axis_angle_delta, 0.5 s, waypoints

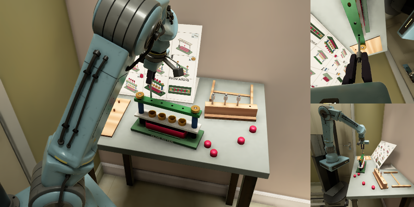R 466 156 218, -9 20 -97, -92 -40 0, 13. Base. Camera -27 -457 736, 50 60 -62, 75 -66 -3

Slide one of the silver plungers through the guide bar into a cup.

position: 0.0 0.0 -1.3; rotation: -0.54 -0.58 -0.62 0.8; gripper: 0.9
base: 0.0 0.0 0.0
